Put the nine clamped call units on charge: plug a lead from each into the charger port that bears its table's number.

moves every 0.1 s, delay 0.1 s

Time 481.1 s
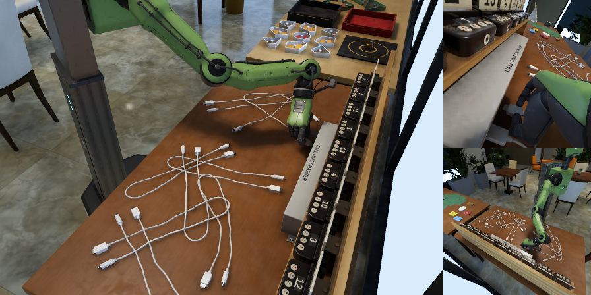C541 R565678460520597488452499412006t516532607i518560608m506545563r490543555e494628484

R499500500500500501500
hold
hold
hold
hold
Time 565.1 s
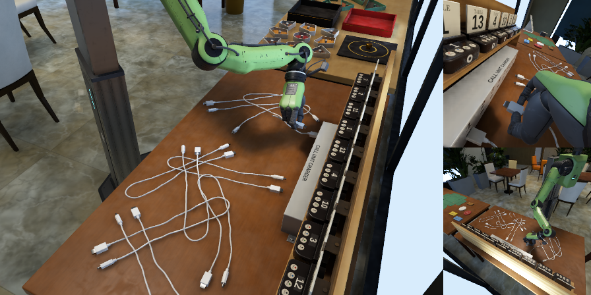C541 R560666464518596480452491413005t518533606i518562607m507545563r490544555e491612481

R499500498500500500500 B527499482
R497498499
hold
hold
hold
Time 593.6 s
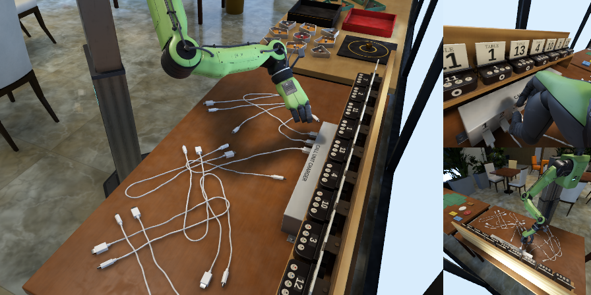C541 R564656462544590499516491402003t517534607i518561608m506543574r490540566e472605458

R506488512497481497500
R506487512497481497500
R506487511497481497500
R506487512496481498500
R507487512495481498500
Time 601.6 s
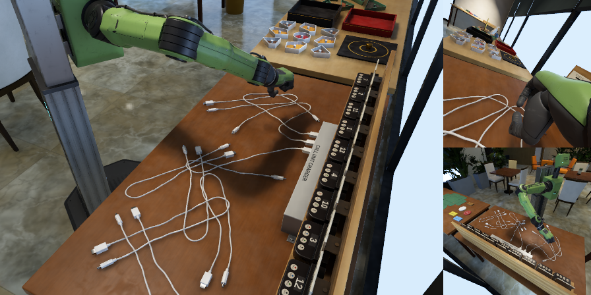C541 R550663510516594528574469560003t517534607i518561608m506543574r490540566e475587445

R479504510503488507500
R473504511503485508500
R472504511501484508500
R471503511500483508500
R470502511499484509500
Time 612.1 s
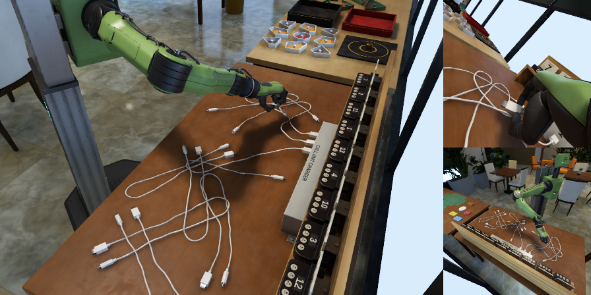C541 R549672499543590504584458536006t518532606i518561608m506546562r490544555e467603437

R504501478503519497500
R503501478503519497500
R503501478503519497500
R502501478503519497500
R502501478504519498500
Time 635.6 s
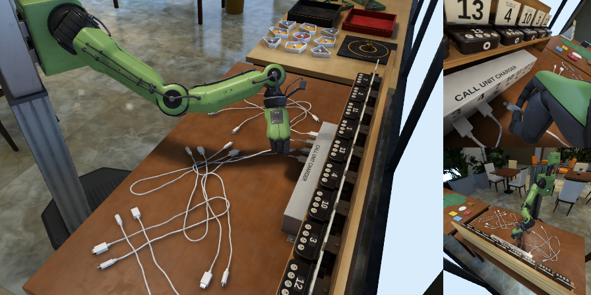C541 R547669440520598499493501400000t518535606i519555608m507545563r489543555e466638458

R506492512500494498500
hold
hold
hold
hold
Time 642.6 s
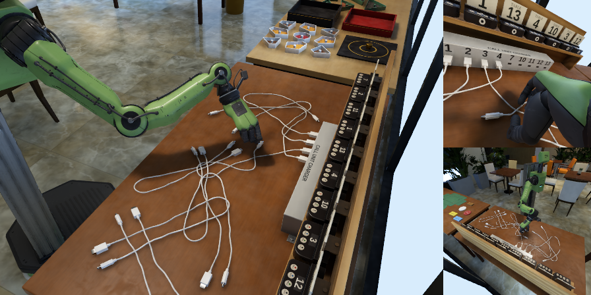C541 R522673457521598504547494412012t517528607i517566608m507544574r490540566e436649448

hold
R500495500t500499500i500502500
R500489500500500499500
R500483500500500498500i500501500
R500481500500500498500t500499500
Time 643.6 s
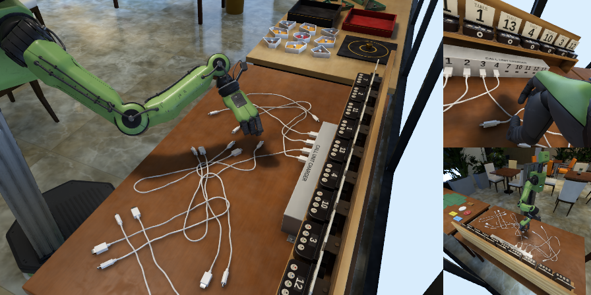C541 R523665457524597504546492412014t517526607i517568608m507544574r490540566e437647447

B492500482
B485500468
R498499497 B482501463
B486500471
hold
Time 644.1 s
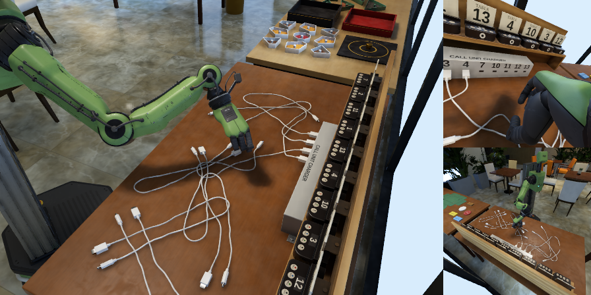C541 R514665436524597501538492408014t517526607i517568608m507544574r490540566e429647436

R502501505
R502501503
hold
hold
hold
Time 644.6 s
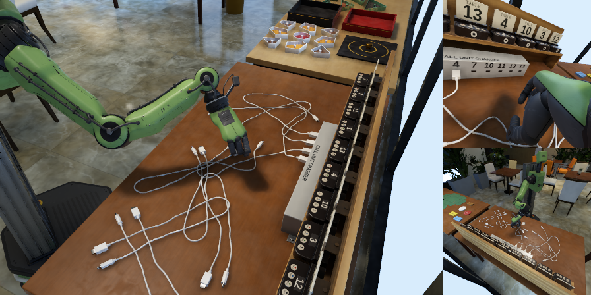C541 R513665435524597501538492408014t517526607i517568608m507544574r490540566e427647433

hold
R504502502498495495500
R508503503496490489500
R509504504495488487500
R509504505496487487500
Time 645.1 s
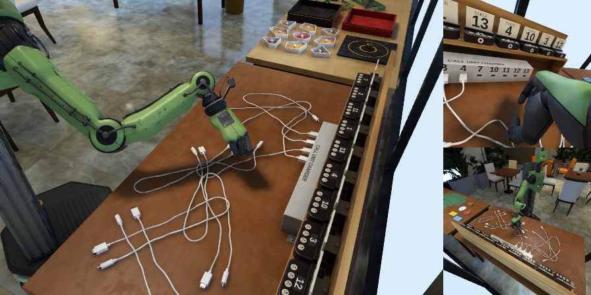C541 R516666435533594500545485412014t517526607i517568608m507544574r490540566e424648430

R508505506496486488500
R507505505497486488500
R505504505497485489500
R504504506497485489500
R503504506498484490500
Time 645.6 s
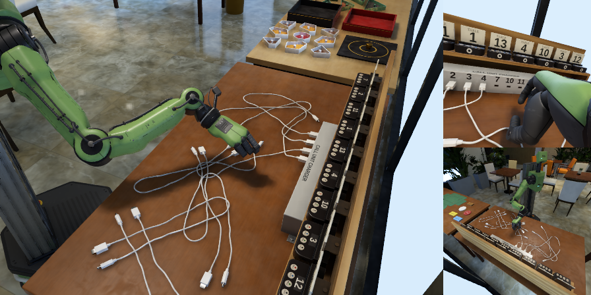C541 R520668438551586505560468427014t517526607i517568608m507544574r490540566e416650420

R502504506498484491500
R501503506498483492500
R500503505498483493500
R498503505498483494500
R496503505498482495500
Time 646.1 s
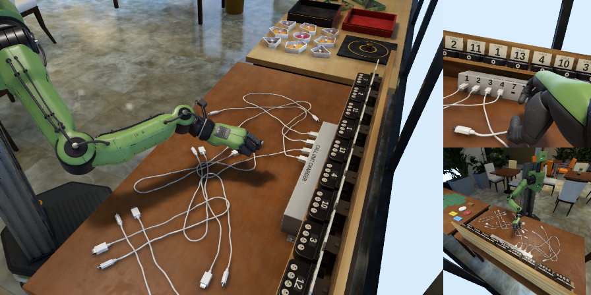C541 R521670441560578518573455449014t517526607i517568608m507544574r490540566e410645409

R495503504497482497500
R494502504497482498500
R492502504498481499500
R491501503498481500500
R490500503498481501500
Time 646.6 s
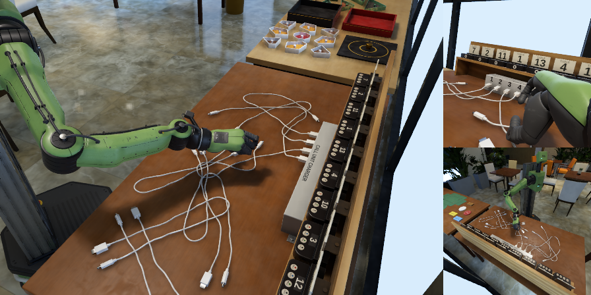C541 R518671444556576533583450474014t517526607i517568608m507544574r490540566e407634400

R489500503498482502500
R488500503498482504500
R486500503497482505500
R486500503497482506500
R485500503496483507500
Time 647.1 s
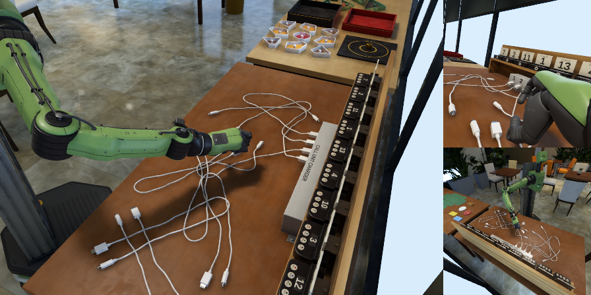C541 R511671446537581546589455509014t517526607i517568608m507544574r490540566e409619395

R484499503496484508500
R484498502495484508500
R483499502495485509500
R484500502495485510500
R484499503495486511500
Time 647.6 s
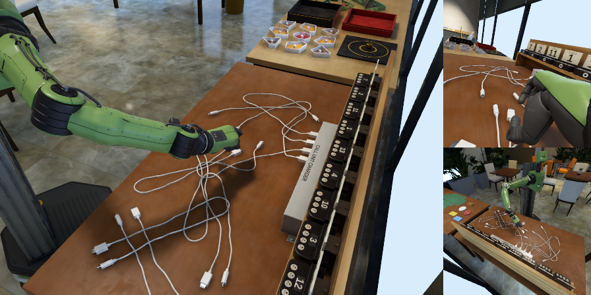C541 R502671448511588547588469537014t517526607i517568608m507544574r490540566e414605397

R484498503494486512500
R483498503494486512500
R483499503494487513500
R483499502494488513500
R484499502494489513500
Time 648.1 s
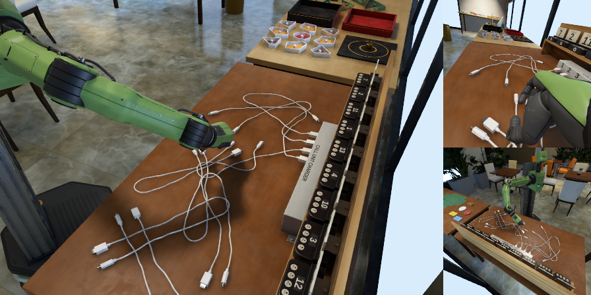C541 R492671448481591537580493560014t517526607i517568608m507544574r490540566e422593405

R487504503493491511500
R490509502493494508500
R495507501495497504500
R499503500
hold
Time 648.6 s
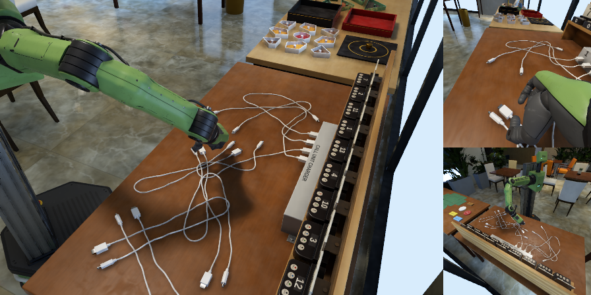C541 R486674449464590524572510568014t517526607i517568608m507544574r490540566e428588413

hold
R497509507501503498500
R495518514501507496500
R494523513500509495500
R496522508499509495500
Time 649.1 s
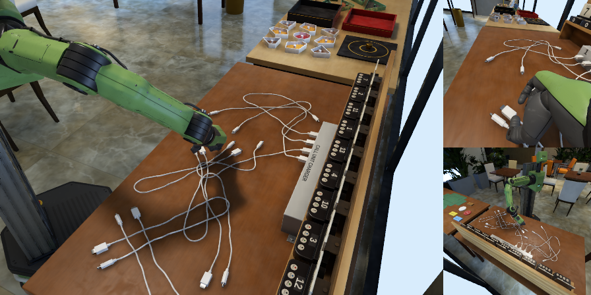C541 R485677452468591526576508565014t517526607i517568608m507544574r490540566e427589412

R498518503497507496500
R499513501497504497500
R500507500
R499503500499501500500
hold
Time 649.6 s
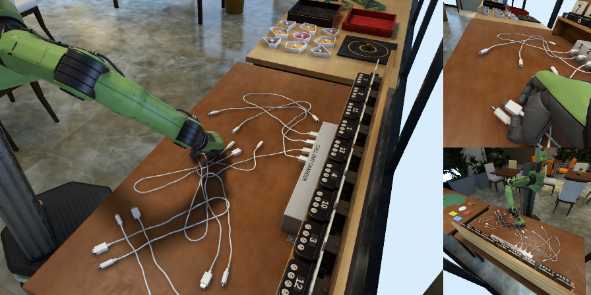C541 R484685454476594526582505557014t517527606i517568608m507544574r490540566e426591410

R499501501500500500500
Rt499499501
Rt500504501i501495500
Ri500495500
R500502501i500495500
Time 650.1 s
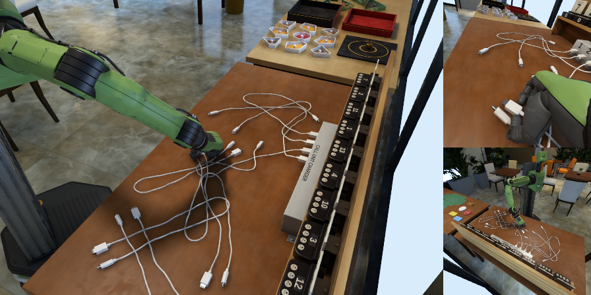C541 R484685453476594526583506556011t517529606i518565608m507544574r490540566e426591410

Rt500502500i500495500
Rt500499499i500498499
Rt501507496i502492496m500500497r500500498
Rt502516492i503485491r500500497
Rt501512495i502488494m500500497
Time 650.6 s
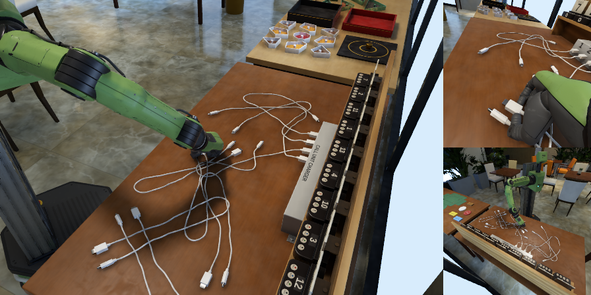C541 R485686454476594526583505556007t518530605i518561607m507544574r490540566e426591410

Rt501508498i502492497m500500497r500500497
Ri502491496m500500497r500500497
Rt501508497m500500497
Ri501490496m500500497r500500497
hold
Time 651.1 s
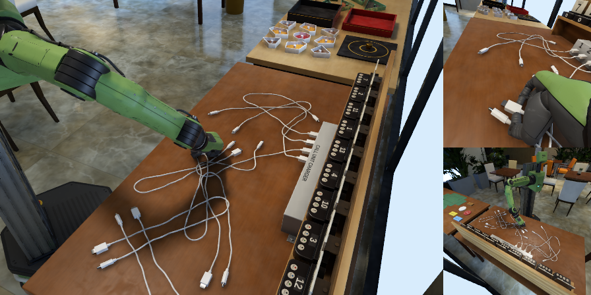C541 R484686454476594526583505556005t518532606i519561608m507544568r490540561e426591410

Rt501508496m500500497r500501497
Rt501511495i502488494m500500497
Rt501513494i502486493m500500497r500501498
Rt502514493i503485492m500501498r500501498
Rt502516491i504483490
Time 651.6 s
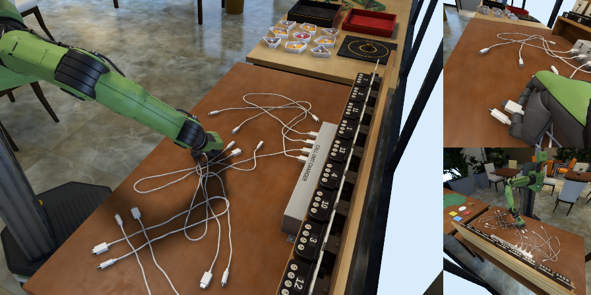C541 R484686454476594526582505556005t517532606i518561608m507544564r490542557e426591410

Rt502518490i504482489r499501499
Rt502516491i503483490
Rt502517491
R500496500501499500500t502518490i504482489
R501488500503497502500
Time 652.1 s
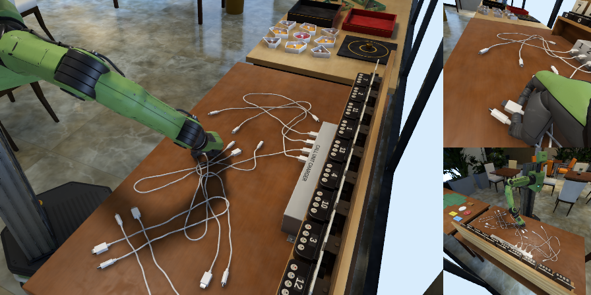C541 R484685454476594526582505556006t517532607i518560609m507545563r489543555e426591410

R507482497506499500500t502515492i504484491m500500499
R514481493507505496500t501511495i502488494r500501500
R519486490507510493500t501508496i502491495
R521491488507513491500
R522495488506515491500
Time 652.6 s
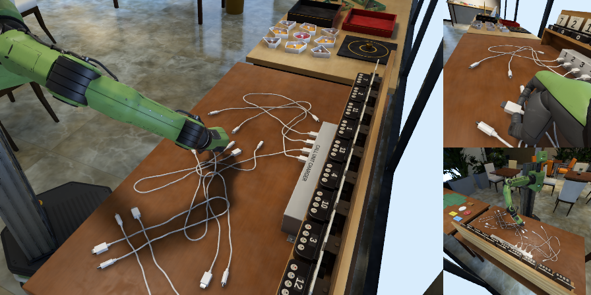C541 R491678451484592537586495550006t518532607i518560609m507545562r489544555e423592406

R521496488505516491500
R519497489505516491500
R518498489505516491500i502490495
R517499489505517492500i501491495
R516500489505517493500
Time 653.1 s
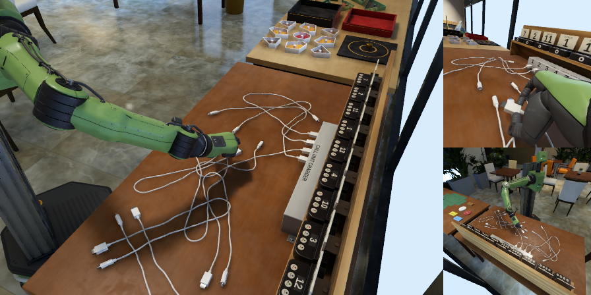C541 R501676446508589546594478526006t518532607i518560609m507545562r489544555e416602398

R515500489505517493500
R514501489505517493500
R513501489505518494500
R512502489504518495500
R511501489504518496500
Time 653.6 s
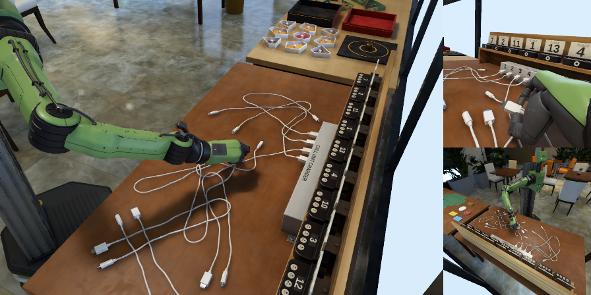C541 R511676439535581546593465490006t518532607i518560609m507545562r489544555e410614395

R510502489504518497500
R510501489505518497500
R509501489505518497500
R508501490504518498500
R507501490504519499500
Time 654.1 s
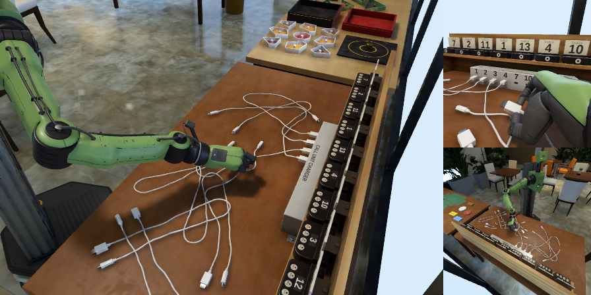C541 R517676433553576538583463458006t518532607i518560609m507545562r489544555e407627396

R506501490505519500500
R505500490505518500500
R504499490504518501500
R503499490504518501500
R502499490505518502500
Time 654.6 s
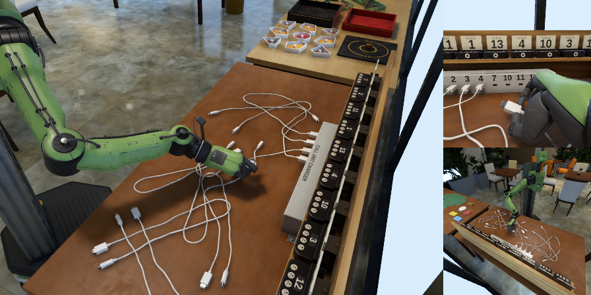C541 R520677427563573524564468430006t518532607i518560609m507545562r489544555e406638401

R501498489505518502500
R500497489504518503500t500508496
R499496489504518504500
R497496490504518504500
R496495489504518504500
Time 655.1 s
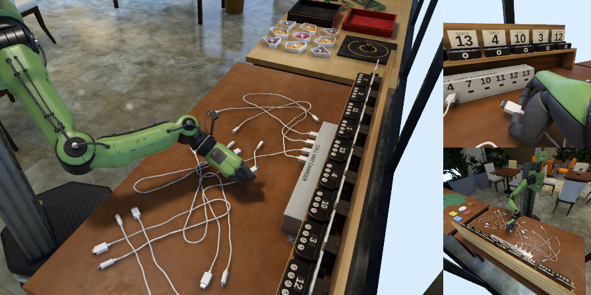C541 R520676421565575509539477411006t518532607i518560609m507545562r489544555e410645408

R495495489504518505500
R494495489505518505500
R493494490505518505500
R492493490504517506500
R490492490504517507500t500509496
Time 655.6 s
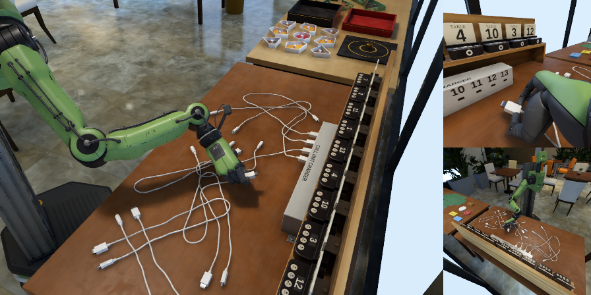C541 R517674416560580497513487402006t518532607i518560609m507545562r489544555e416647416

R489492490505517507500t500508496i502491496
R489492490505517507500
R488491490505517507500
R486490490505517508500
R486490490505516508500
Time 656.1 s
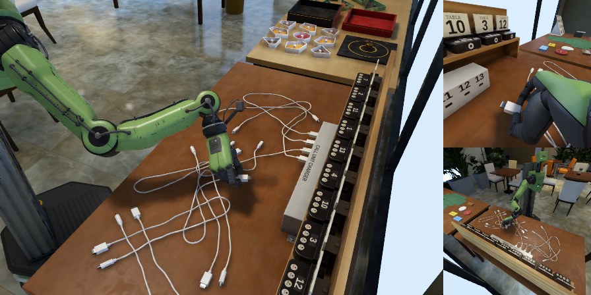C541 R511670410546588487480496402005t517532607i519560609m507545562r489544555e422645423

R485489489505516508500
R484489489506516508500
R488491492504512506500
R494496496502506503500
hold
